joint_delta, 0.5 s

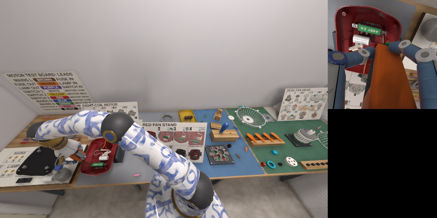R joints -46 50 28 63 -23 72 11, 361 508 1013, 2 -1 -100, 49 87 0, 35, tips 0 -21 145, 25 5 145, -26 15 145. Torso joints 585. Base. Head -15 45. Camera 19 130 1612, 68 -18 -71, -26 -97 0

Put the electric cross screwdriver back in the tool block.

R517456507522513521491485t500522488i467487479m530486483 B500500500 E501500
